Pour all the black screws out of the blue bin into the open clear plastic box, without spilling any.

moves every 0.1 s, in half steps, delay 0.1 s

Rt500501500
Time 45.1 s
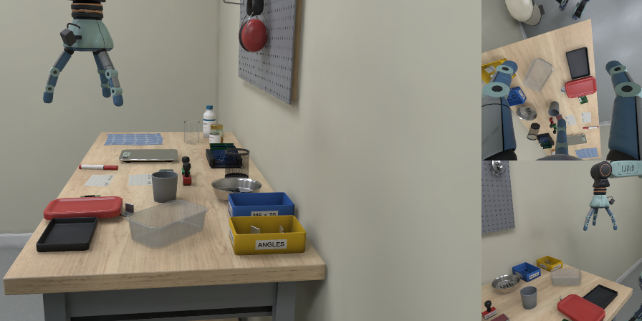C514 R423531497500600499419500558142t500418647i571541647m429541647e394470416

hold
Rt500519506
Rt500522506
Rt500522506
Rt500517503
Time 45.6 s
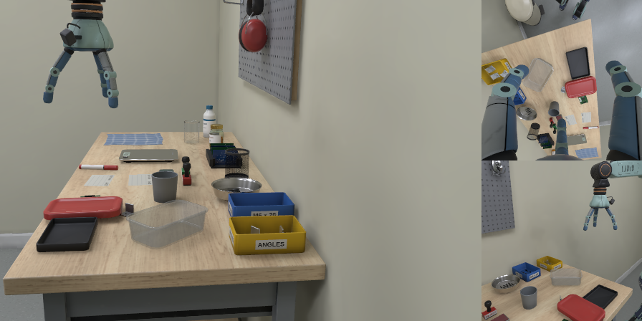C514 R423531497500600499419500558135t500437652i571541647m429541647e394470416

Rt500512501
Rt500507500
Rt500504499
Rt500505499
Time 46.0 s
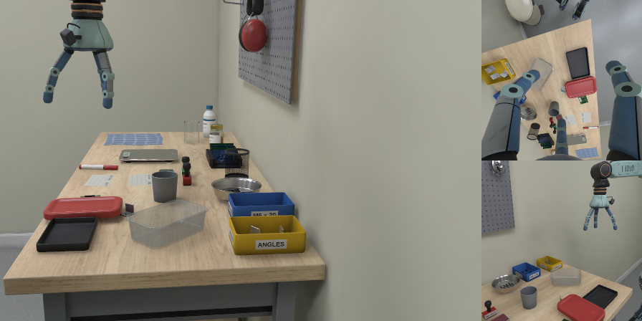C514 R423531497500600499419500558125t500451654i571541647m429541647e394470416

Rt500505499
Rt500506499
Rt500506499
Rt500505498
R507504505500504500500t500505498
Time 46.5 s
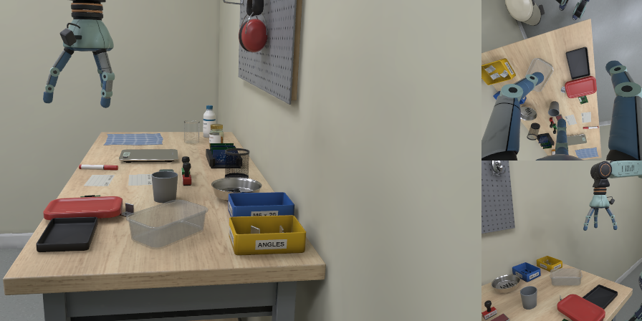C514 R423531497500600499419500558121t500458653i571541647m429541647e394470416

R516508512500510497500t500504498
R530516524502520496500t500505498
R544526534503530495500t500505498
R559534544503540492500t500505498
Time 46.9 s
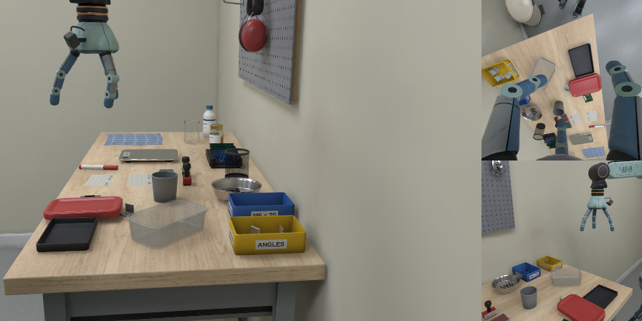C514 R427533500501600500424501565116t500465650i571541647m429541647e395471419

R571542555505550490500t500505497
R582552564508558490500t500504497
R584556564509562489500
R587558564512566486500
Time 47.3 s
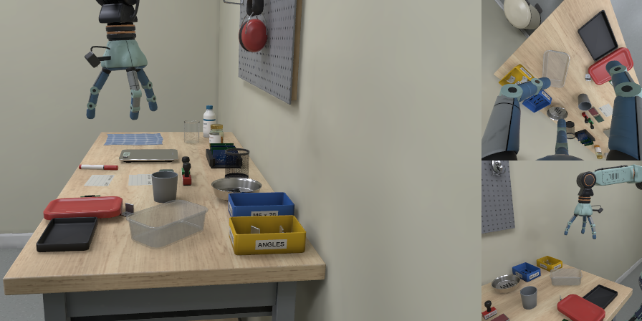C514 R442542512507600501452502587112t500472647i571541647m429541647e402477432

R584558564515566487500
R583562565516568488500
R584566564519570488500
R582568564522572488500t500500501
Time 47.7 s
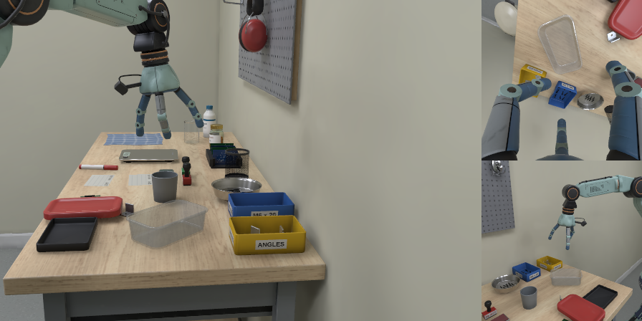C514 R458553524516599503493498600111t500473646i571541647m429541647e411488446

R579570561523572487500
R573570558525570489500
R571570555528570489500
R565570552529568490500
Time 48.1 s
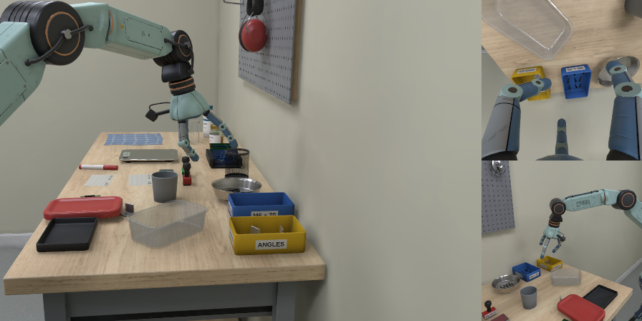C514 R478570539528596506550480584111t500473646i571541647m429541647e419503459

R560570549532568490500
R554566543530562492500
R546558536527554492500
R535548527523544493500
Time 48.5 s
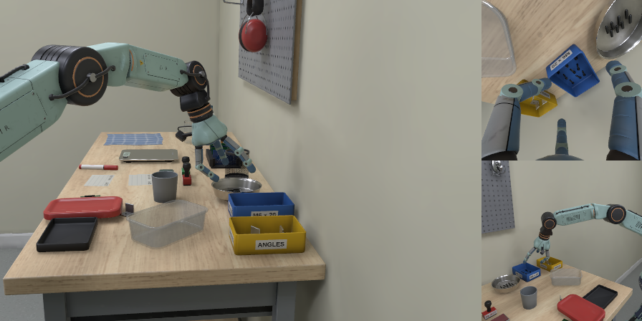C514 R491585550537592510582462544111t500473647i571541647m429541647e425521468

R523532520517530495500
R514520512513520496500
R510514508509512498500
R504508504
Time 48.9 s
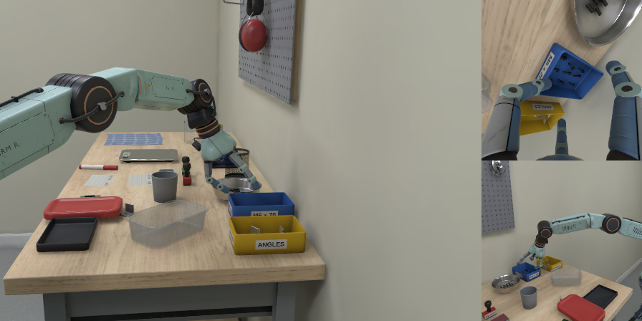C514 R497593554543589511588455516111t500473647i571541647m429541647e427532471

R501504501500502500500
hold
hold
R500502500
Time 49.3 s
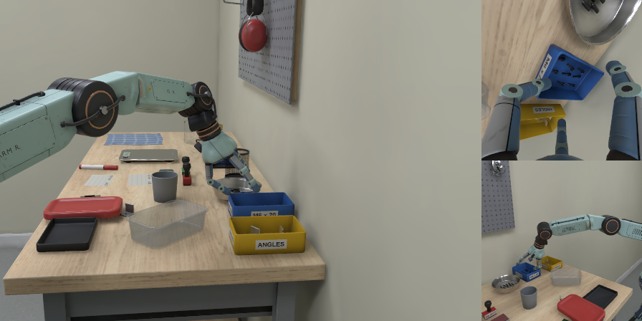C514 R497594555544589511588455513111t500473647i571541647m429541647e427533472

R497516497
R495532494
R495540497
R497546500
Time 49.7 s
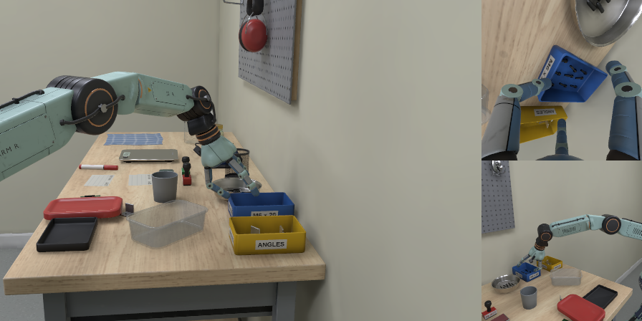C514 R497597554544589511588455513111t500473647i571541647m429541647e427532472

R500546500
R500542500
R500532500
R500524500
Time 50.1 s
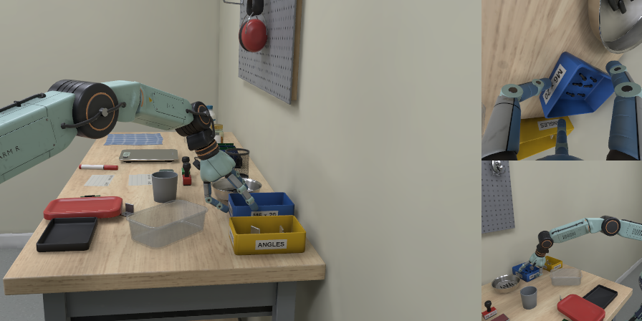C514 R497607554544589511588455513111t500473647i571541647m429541647e427535472

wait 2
Rt500501499
Rt500502497
Rt500506501i496498500m504498500
R500500500t500503502
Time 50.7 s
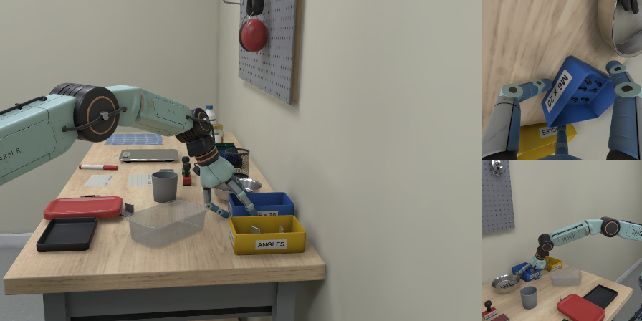C514 R497610554544589511588455513110t500474646i571541647m429541647e428536473

Rt500503502i496498500m504498500
Ri497498499m503498499
Ri496498500m504498500
Ri496498500m504498500
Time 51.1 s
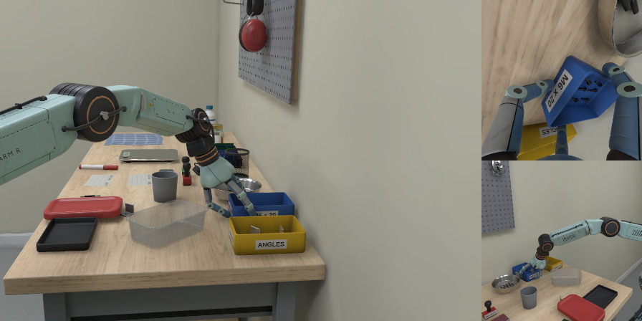C514 R496610554544589511588455513099t500478647i565538647m435538647e428536473

Ri496497500m504497500
Ri501500500m504497500
Ri501500500m504498500
Rt500506498i491496502m506497502
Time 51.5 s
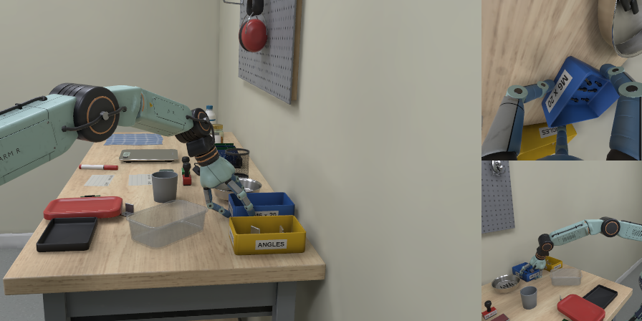C514 R497610554544589511588455513094t500478647i563536646m439535647e428536473

Rt500516493i477487502m520489502
Rt500523488i465480500m533481500
Rt500523487i464479499m536480498
hold
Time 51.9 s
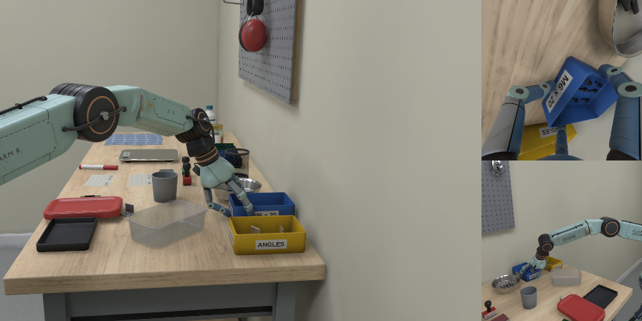C514 R496610554544589511588455513089t500482646i561535647m441534647e428536473

Rt500521489
hold
Ri464481500
R500498500
R500488500
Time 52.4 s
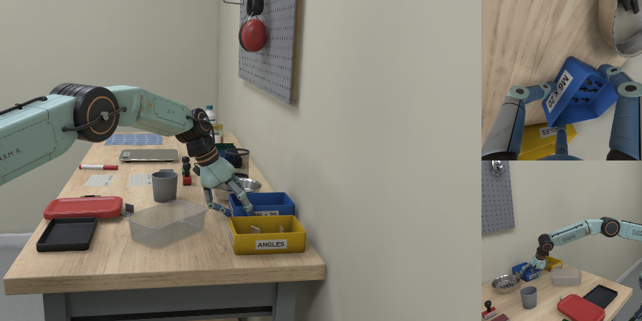C514 R497610554544589511588455513088t500482645i561534647m441533647e428536473

R500472500
R500452500
R499440499501502499500
R489438499501504499500
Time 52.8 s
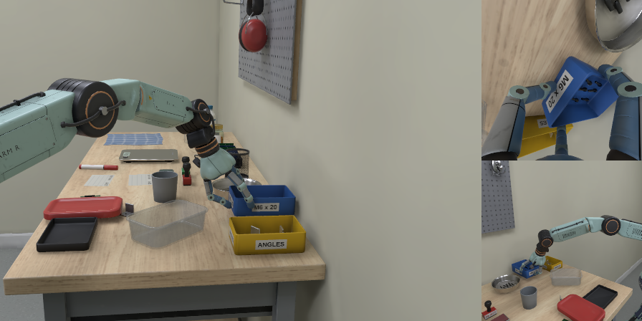C514 R497603554544589511588455513088t500482645i561534647m441533647e427534472

R476442500499508499500
R459456502499514499500
R440468502500520500500
R422480500500526500500
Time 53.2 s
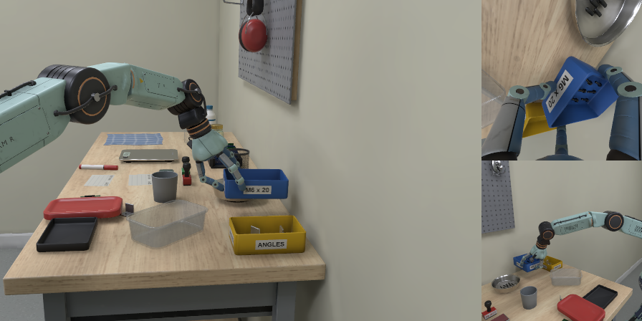C514 R490592554545589508589455506088t500482645i561534647m441533647e424528472

R405488499500532500500t500520490
R401492500500534503500
R402492499500536506500
R408486499502536509500
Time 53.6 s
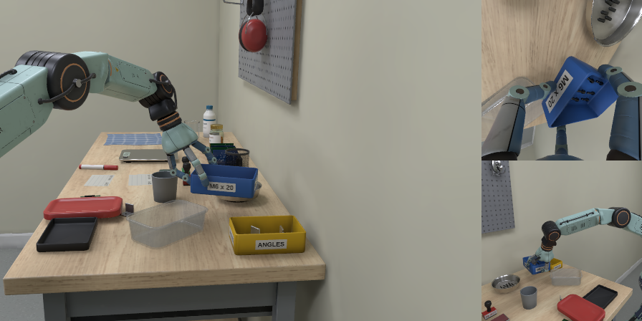C514 R470590553544590497589456484088t500482646i561534647m441533647e414522473

R411482499502536511500
R418476498503534516500
R429474496506530519500
R438468494512528522500t500520490m535483499
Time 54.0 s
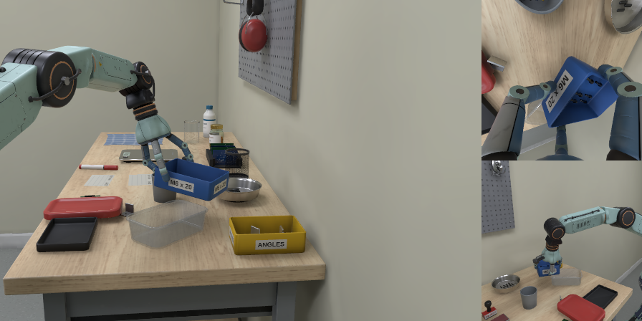C514 R453586553535593490585464463088t500482646i561534647m441533647e408521476

R447464491514526525500
R458462489516522526500
R468462488516520526500
R479466489516516524500
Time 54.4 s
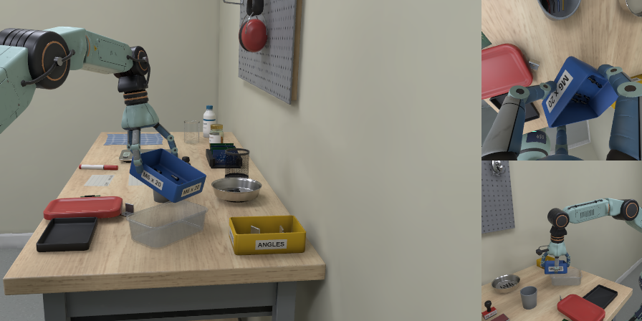C514 R440579551516598494581483444088t500482646i561534647m441533647e407512471

R486470491516512521500
R492478491512508516500
R496484493508504512500
R500490497
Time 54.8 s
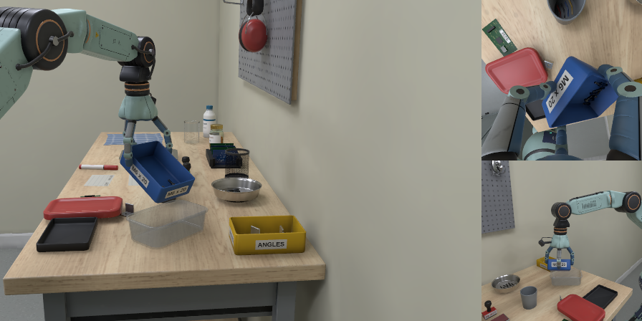C514 R436573549500600505576503435088t500482646i561534647m441534647e408504464

Rt499518490i465482499
hold
hold
R497492494504502504500
R496484490509504510500
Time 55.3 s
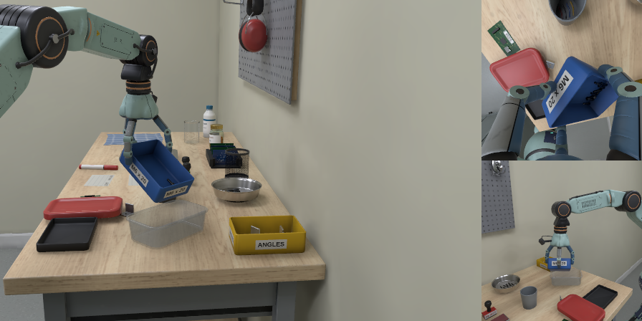C514 R436572549498600506576505435088t500483645i561535647m441534647e409503463

R498476486513506515500
R500474482516506521500
R504472478520506525500t499518491
R507472475523506528500
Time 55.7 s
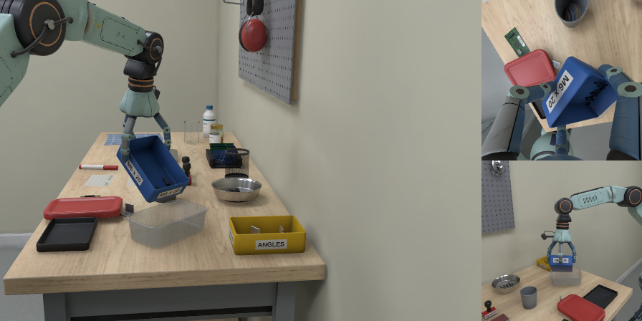C514 R435569547490598514573517433088t500483645i561535647m441534647e411496457

R513476472523504528500
R520480471524502527500
R526484472523500525500
R529488469523500525500
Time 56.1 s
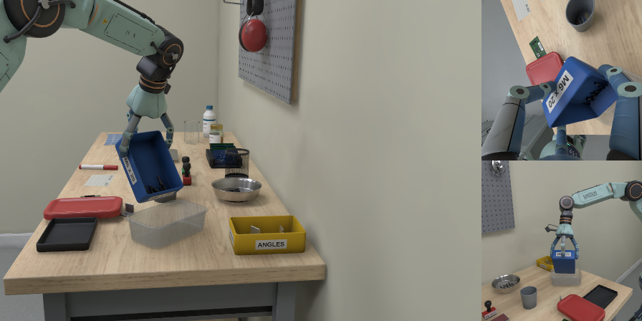C514 R437563541468589534563546437088t500483645i561535647m441534647e414490447

R531492469524500527500t499517492
R531498469526500525500
R534502466526500525500
R534504466524500527500
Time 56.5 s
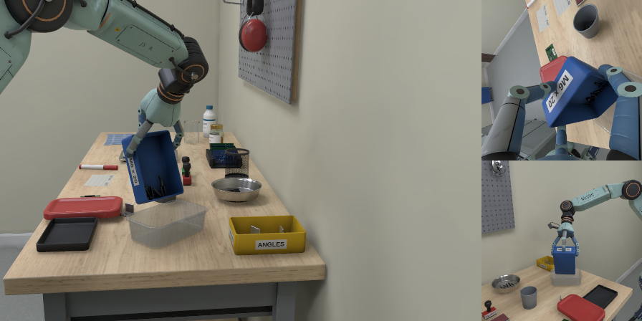C514 R443560535452573549551568448088t500482646i561535647m441533647e420489441

R533504468523500525500
R533506468524500524500
R530508468523500522500
R530508468520500522500
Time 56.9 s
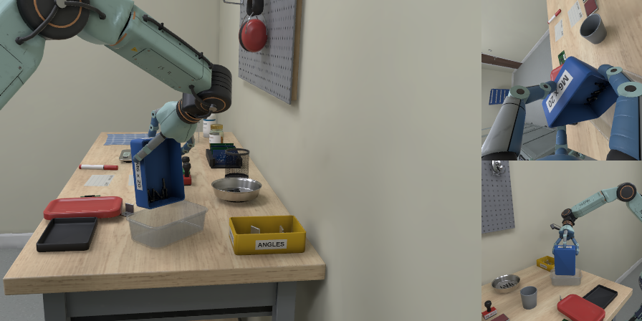C514 R449561530442555559538583460088t500482646i561535647m441533647e428492438

R530508470520500522500
R528510472520498520500
R527512473520498520500
R525512474519500521500
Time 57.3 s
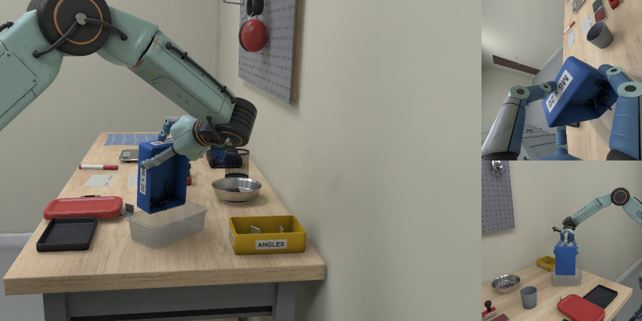C514 R457562522434532567522595476088t500482646i561535647m441533647e437498437

R527514473519500521500
R524514476520500520500
R520514480518500517500
R515510484512500513500t499517492i466483499m535483498
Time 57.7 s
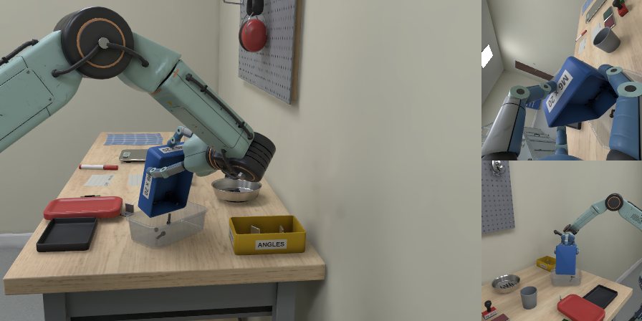C514 R462564517430514570509599489088t500482646i561535647m441533647e445506437

R508506490
hold
hold
R500500500501500501500
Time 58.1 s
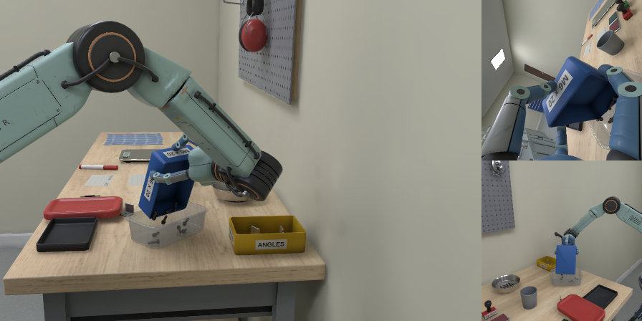C514 R464565515430504571502600496088t500483646i561535647m441534647e448510437

hold
Rt499516492m535484499
hold
hold
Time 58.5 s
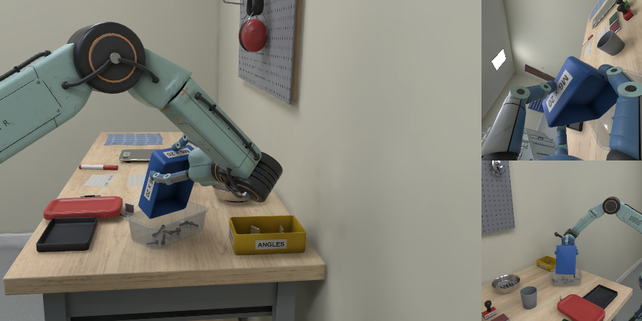C514 R465565515430503571501600496088t500483646i561535647m441534647e449510437

hold
hold
hold
hold
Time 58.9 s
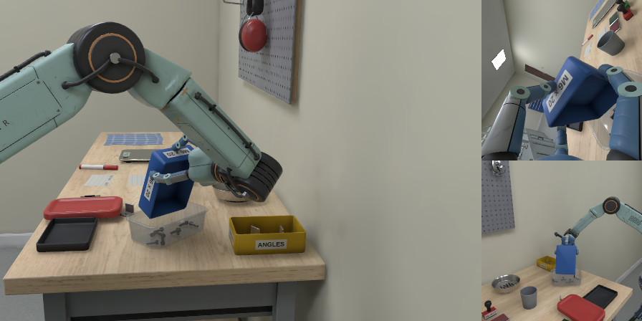C514 R464565515430503571501600496088t500483646i561534647m441534647e449510437

hold
Rt499516493i465484500
hold
hold
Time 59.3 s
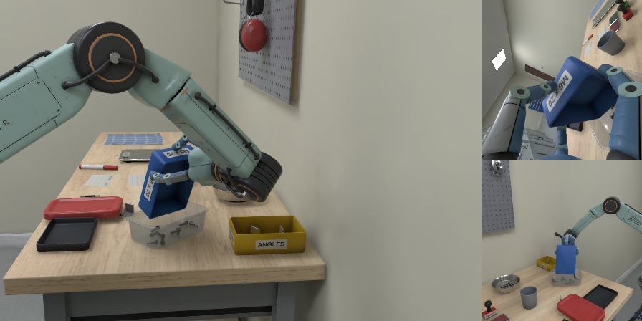C514 R464565515430503571501600496088t500483646i561534647m441534647e449510437

hold
Rt499516492
hold
R499498501
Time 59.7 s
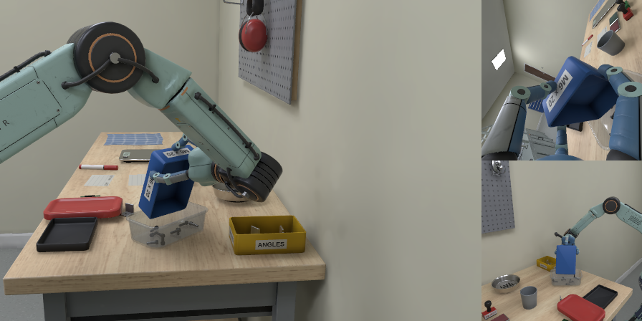C514 R464565515430503571501600496088t500483646i561535647m441534647e449510437

R491494508495500494500
R483488518488500487500
R473482527481500479500
R466480534474500475500
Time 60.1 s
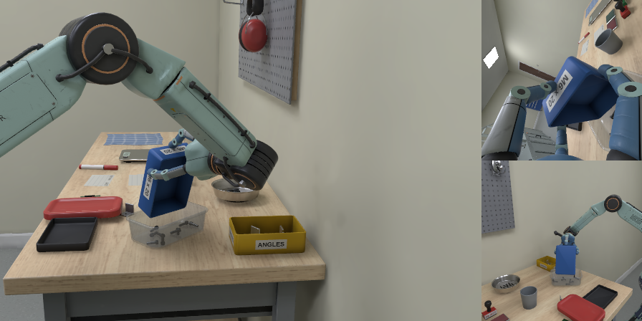C514 R463564517430510571506600492088t500483646i561535647m441534647e446507437

R455480543469502469500
R449482548465502464500
R449486548464502463500
R451486550465502461500t499516492m535483498
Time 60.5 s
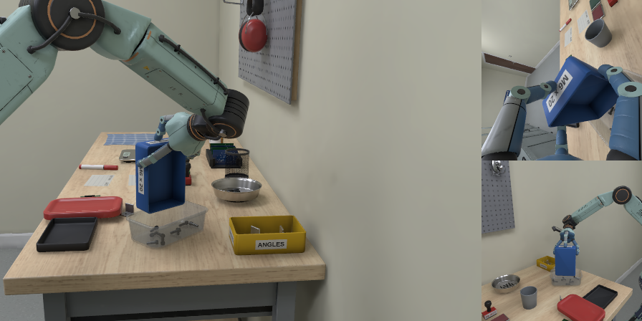C514 R452562527438545564531589467088t500483646i561535647m441534647e433495438

R454490547467502463500t499515492
R454492544465502464500t499516492
R455498543465500464500t499515492
R458504543464500463500t499515492
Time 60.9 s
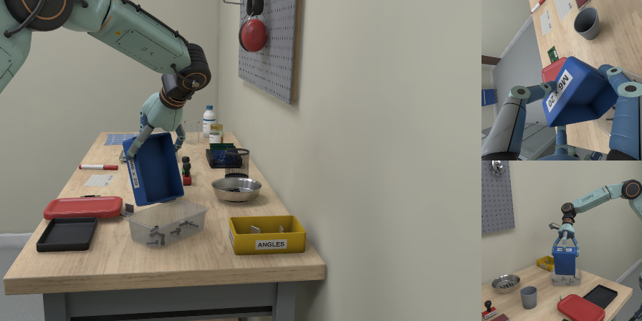C514 R442561536455575549552567446088t500483646i561535647m441533647e420488440

R464514543464498463500t499515492
R472524541465496461500t499516493i466485500
R482532537467494463500t499516493
R491538532467490463500t499515493
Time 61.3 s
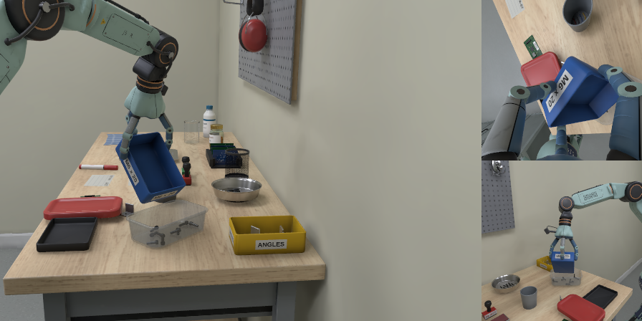C514 R436565544475593528567537435088t500482646i561535647m441533647e413491450

R503546530467486460500t499516492
R513550526470484460500t499516492m536484498
R529554520470478460500t499516492
R544554517472472460500t499516492
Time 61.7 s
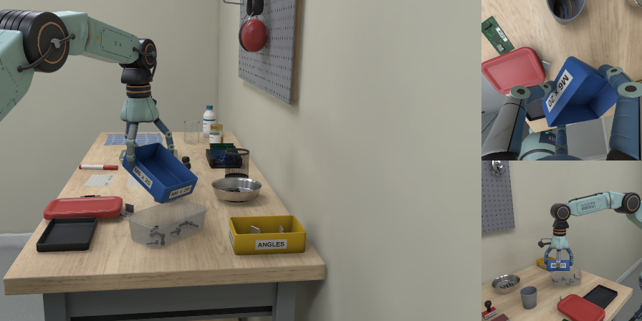C514 R438576550505600501579497439088t500482646i561535647m441533647e409505465

R565552512478466463500t499516492
R582548507482462468500t499516492
R591538502487462474500t499516492i467484499m536485498
R595528501493462480500t499516492
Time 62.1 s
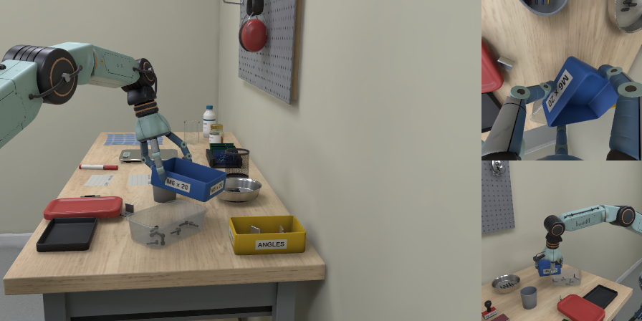C514 R454586553531595491587468463088t500482646i561535647m441533647e409520475

R601518498495460486500t499516492
R603512499498460489500t499515492i466484500
R602508497499464493500t499515492
R598506498500466497500t499515493
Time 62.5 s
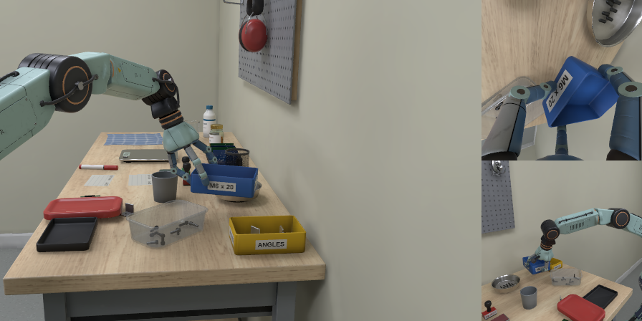C514 R472589553541591498590459487088t500482646i561534647m441534647e415523474

R585510499501470499500
R571518498500476497500
R557532497499482499500
R543542499500486500500
